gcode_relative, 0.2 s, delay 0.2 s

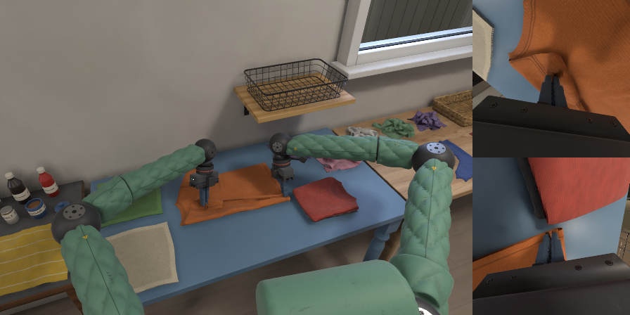R 700 -317 805, -37 2 -93, -93 6 37, 4. L 774 1 812, -37 20 -91, 36 -87 -34, 3. Base. Camera -35 186 1714, 72 -29 -64, -38 -93 -1

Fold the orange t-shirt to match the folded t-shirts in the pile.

T1 G91 G1 X0.0 Y0.0 Z0.0 A0.0 B0.0 C0.0 S1.5
T2 G91 G1 X-2.6 Y-1.0 Z9.3 A0.0 B0.0 C0.0 S0.8
